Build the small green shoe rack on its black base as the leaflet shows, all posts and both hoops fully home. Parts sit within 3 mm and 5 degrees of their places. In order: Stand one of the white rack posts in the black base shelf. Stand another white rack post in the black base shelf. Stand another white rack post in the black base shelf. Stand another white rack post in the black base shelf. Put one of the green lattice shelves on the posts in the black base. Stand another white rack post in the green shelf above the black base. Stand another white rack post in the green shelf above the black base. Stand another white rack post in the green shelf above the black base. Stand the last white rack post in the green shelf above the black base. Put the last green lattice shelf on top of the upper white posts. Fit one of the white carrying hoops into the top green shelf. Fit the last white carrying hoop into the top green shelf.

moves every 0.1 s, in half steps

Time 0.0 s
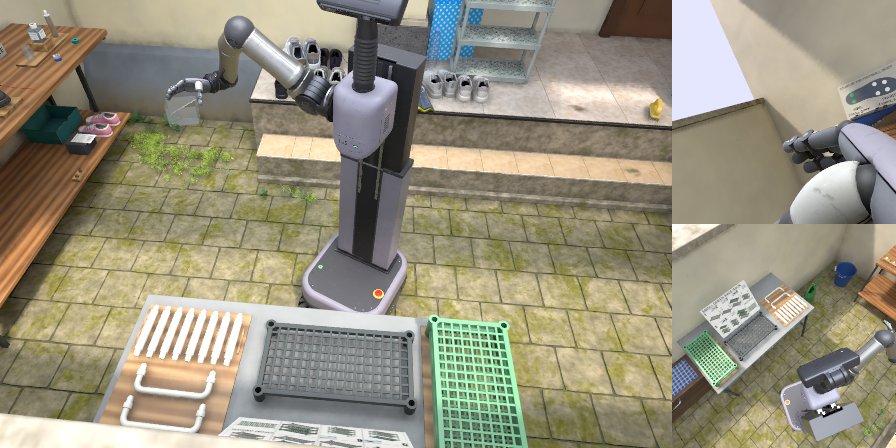C547 R381703571490510401405471507081t513490603i518589604m503589605r489590602e432651574

R502498499
hold
Re504504498
R501496497e508508494
Re513512489
Re516516488
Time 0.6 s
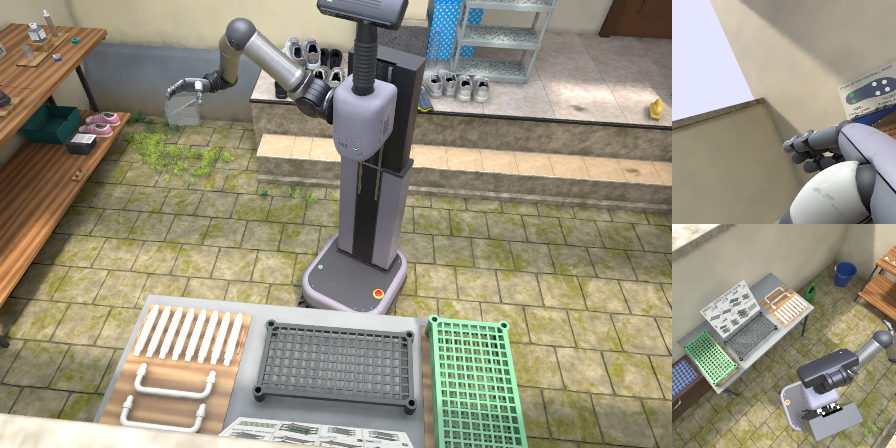C547 R380703571490510401405471507081t513490603i518589604m503589605r489590602e433652573

Re520520486
Re522524487
R502498499e522524487
Re521524488
Re519524489
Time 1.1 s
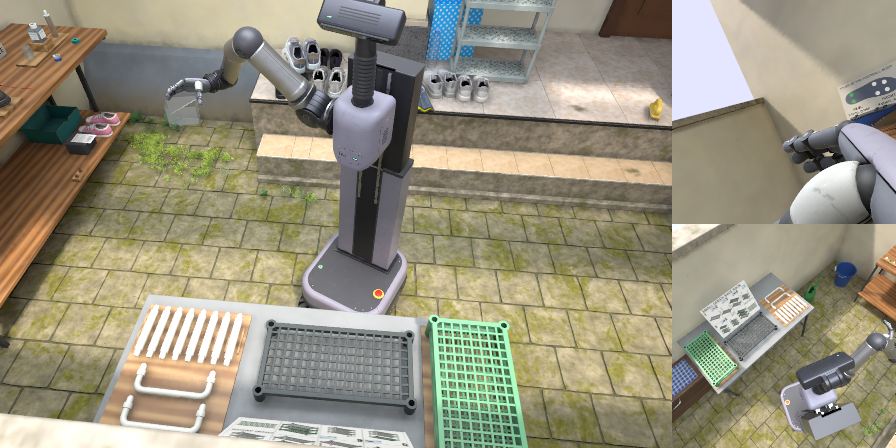C547 R380703571490510401405471507081t513490603i518589604m503589605r489590602e438657570

Re517522489
R502500499e513518494
Re507512496
hold
hold
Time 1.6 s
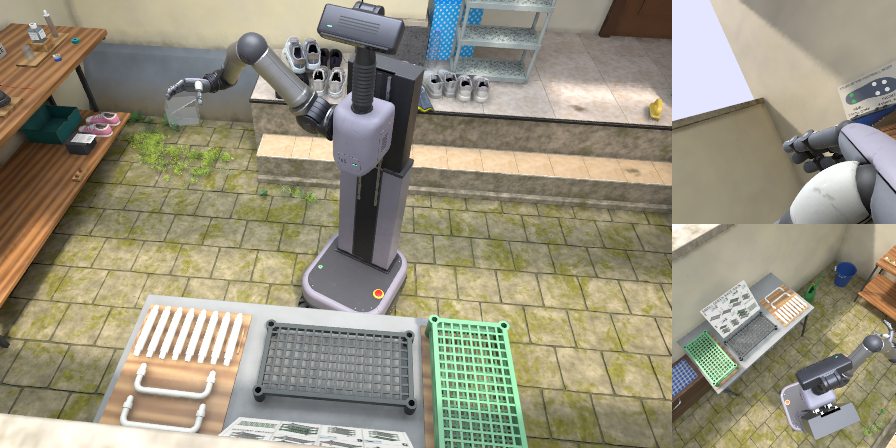C547 R381703571490510401405471507081t513490603i518589604m503589605r489590602e441660569

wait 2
Rr500498500
Ri501500500m501500500r500479500
Ri502500500r501454487
Rm502500500r502450465
Rr502466454
Rr501489468
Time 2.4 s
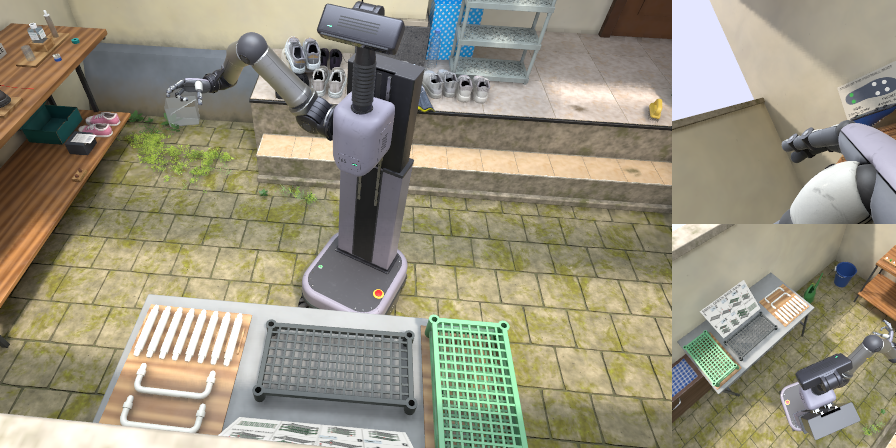C547 R381703571490510401405471507081t513490603i520589604m505589605r491535571e441660569

Rr501498485
Rr500500495
B501500501
Rr500500499 B504501507
B509502519
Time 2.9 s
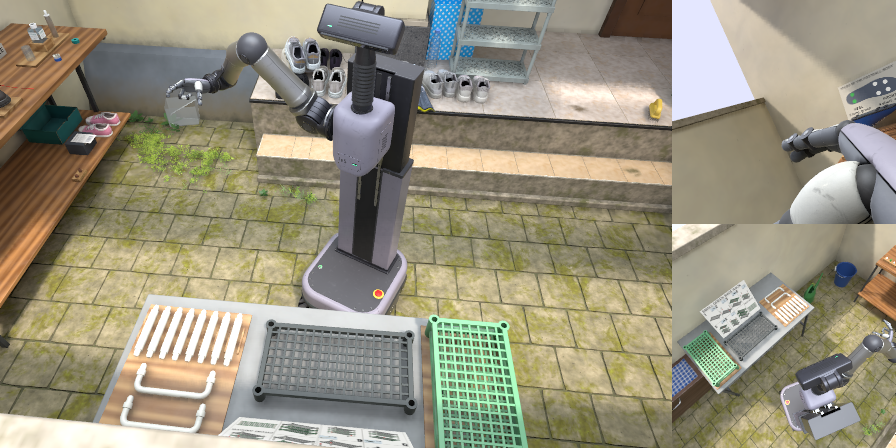C547 R380703570491510401405471506081t513489603i520589604m505589605r491534555e440660567

B515504532
B521506544
B526508554
B530509563
B533510570
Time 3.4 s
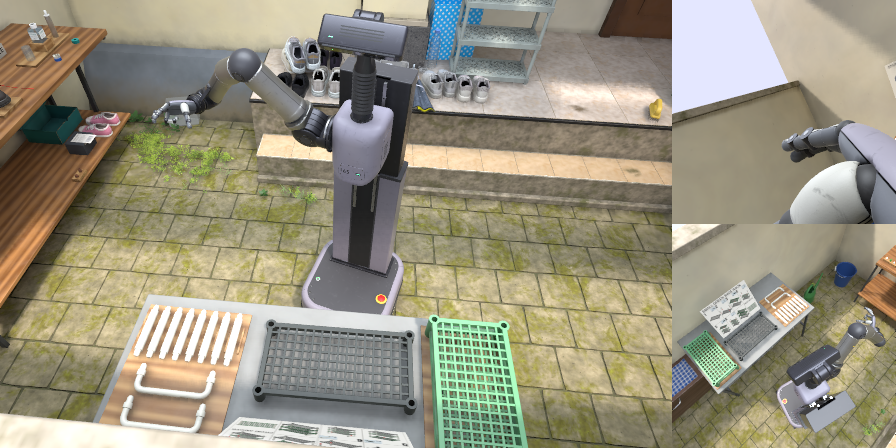C547 R379703532508510401405471490081t513489603i520589604m505589605r492534556e438660540

B535511576
B536511578
B537511578
B536511576
B534511572
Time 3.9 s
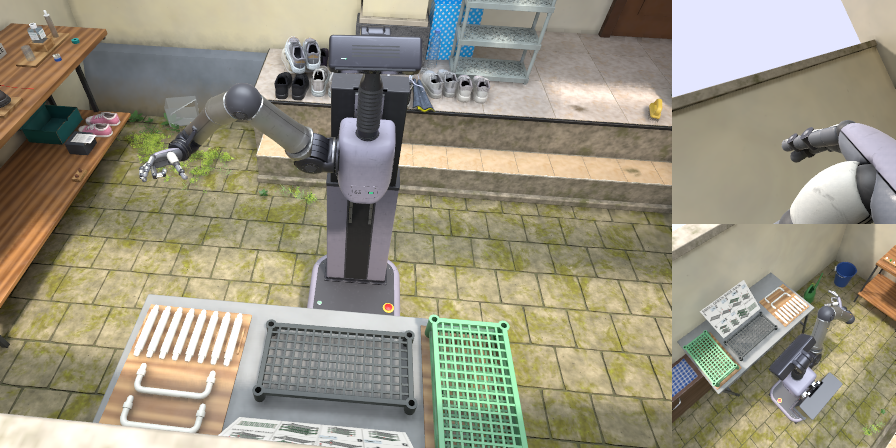C547 R390703471535510407412471463081t513489603i520589604m505589605r492534556e445660496

R504498500 B530510565
B526508557
B522506547
B517504536
B511503523
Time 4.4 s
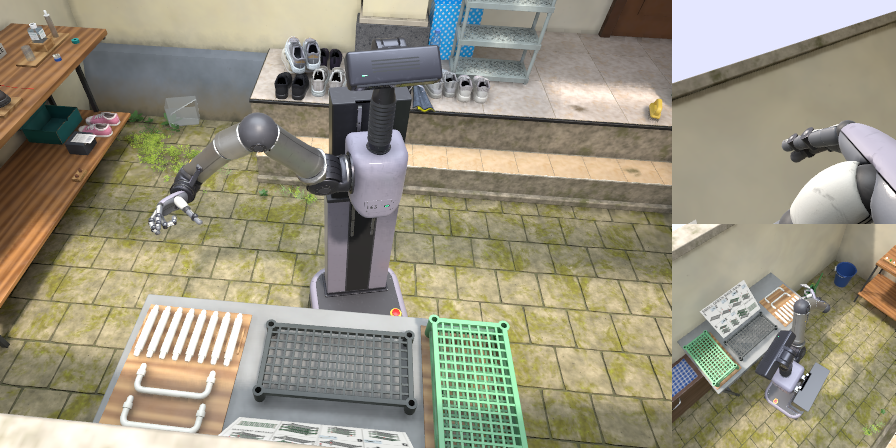C547 R409703432553510416421471447081t513489603i520589604m505589605r492534556e458660468

B505501510
hold
hold
hold
hold
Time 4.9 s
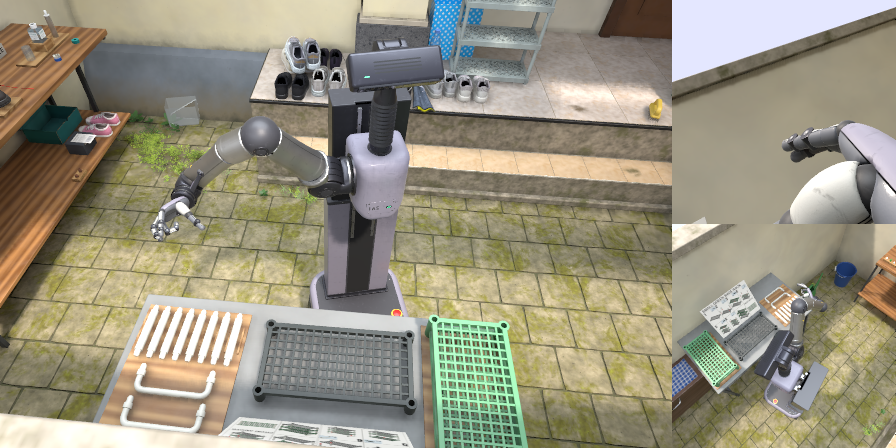C547 R411703429554510417422471445081t513489603i520589604m505589605r492534556e459660465

hold
E494497
E477490
E459482
E453480
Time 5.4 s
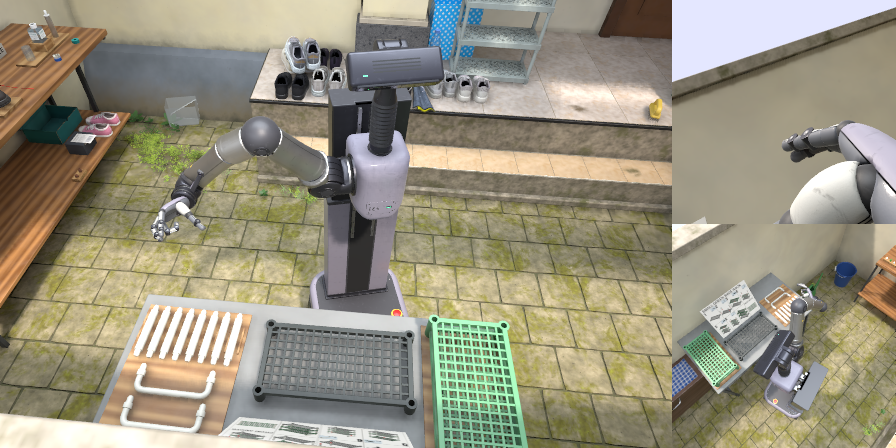C547 R411703429554510417422471445081t513489603i520589604m505589605r492534556e459660465

E465485
hold
hold
hold
hold
hold
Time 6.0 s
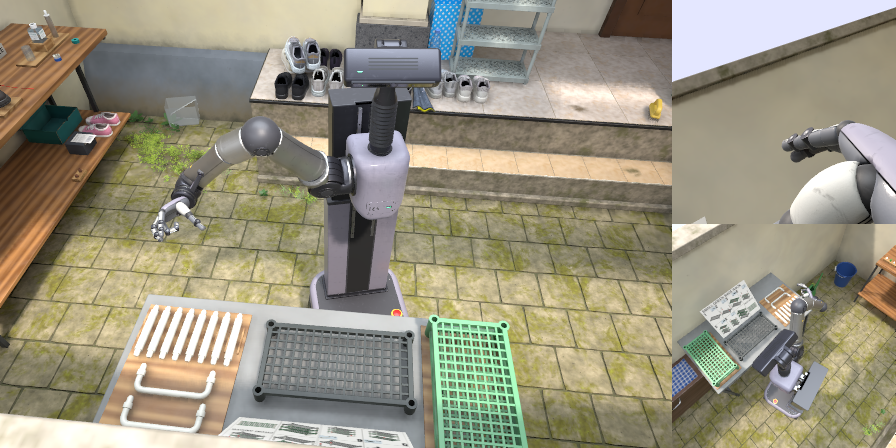C547 R411703429554510417422471445081t513489603i520589604m505589605r492534556e459660465

hold
R502514484510500510500t500505501i500492501m500495500
R501532466519498521500t500512501i500485501m500488500
R504558444523494533500m500488500
R506576430519492537500t500513500i500489500m500488500
R510592424513488540500t500512500i500489500m500488500
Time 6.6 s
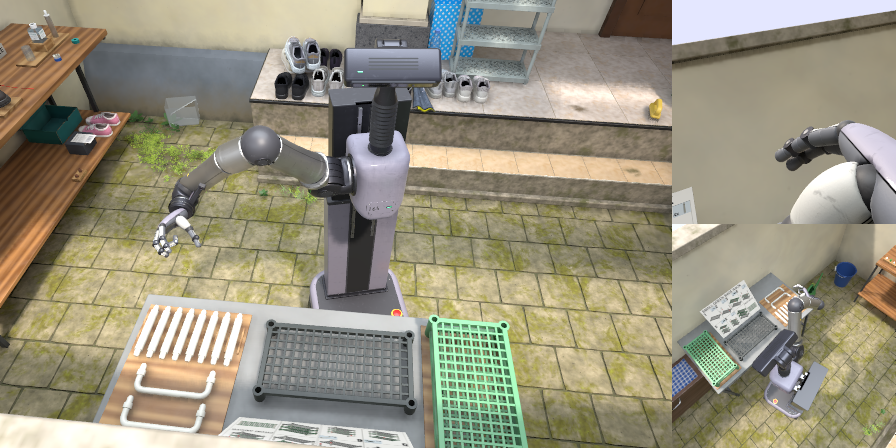C547 R411713421553528420428465440061t513502604i520574605m505577605r492534556e459664459

R512596426509486540500t500513500i500488500m500488500
R516596432507484542500t500507500i500495500m500489500
R518592439505484542500t500504500i500496500m500495500
R522586445503482542500t500503500m500496500
R523580451501480540500t500503500
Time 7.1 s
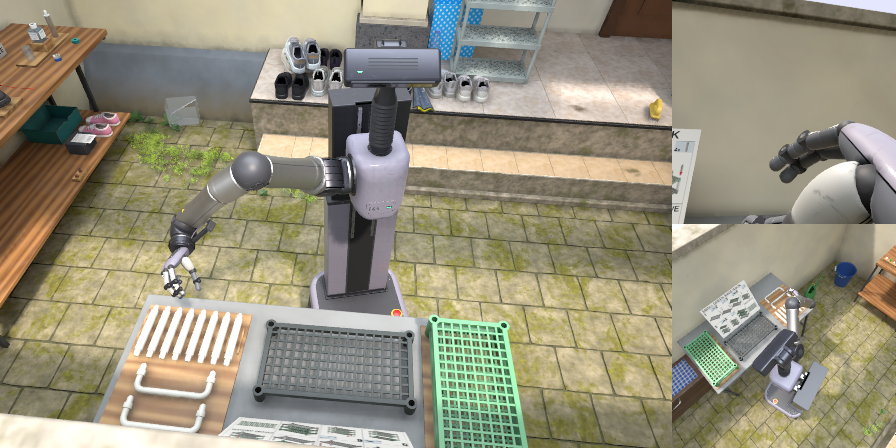C547 R414734406550549429450449430038t513513604i520563605m505563605r492534556e453675450

R525576459499480540500i500498500
R525570465499480540500t501510499i500494499m500495499r500500498
R525566469499478540500t500503500i500498500m500498500r500500499
R527560473497478540500t499500500i500501500m500501500r500499500
R527558477497478540500t499497500r500500501
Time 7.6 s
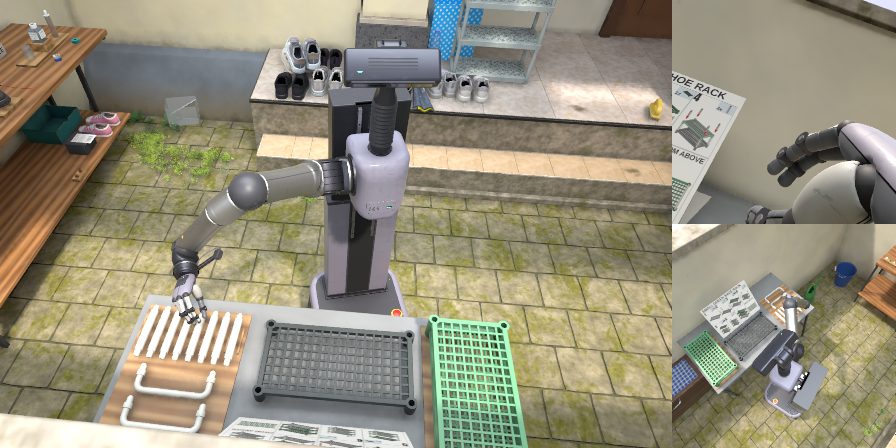C547 R419751398545562436481437425028t513519604i520560605m505560605r492534555e451686445

R527552481495478540500
R526548485495476540500t500499500
R526546489495476540500
R526542491495476538500
R526538493495476538500
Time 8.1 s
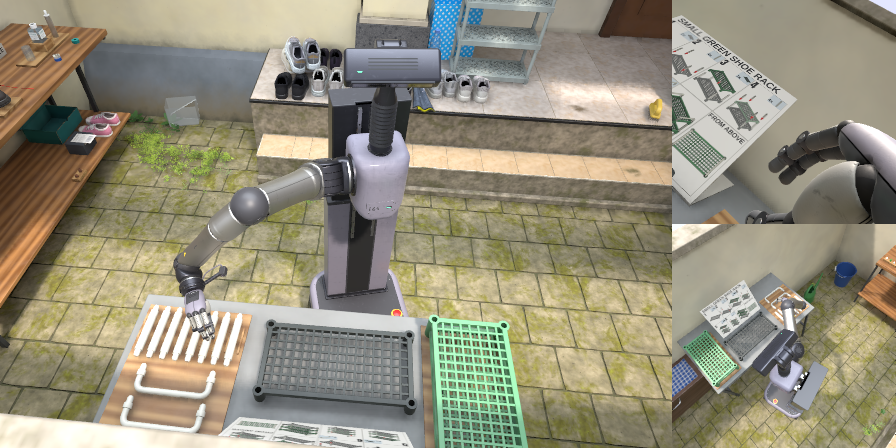C547 R424762395536571440511433427033t512517604i520562605m505562605r492534555e452693440

R526534495495476538500
R524532497495476538500
R522530499495476538500
R522528501495474538500
R522524501493474538500
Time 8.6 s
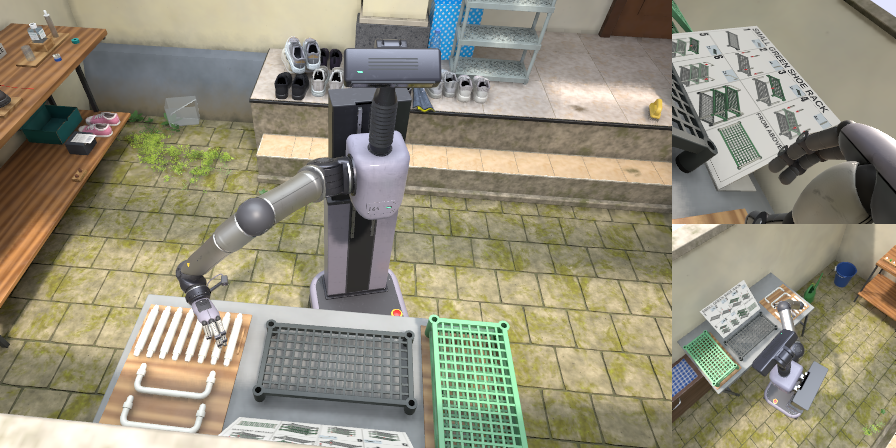C547 R429771394524578443546439436033t512517604i520562605m505562605r492534555e456697436

R522522501493474538500
R520520503493474536500
R518518503493474536500
R516516504493474536500
R516514504493474538500
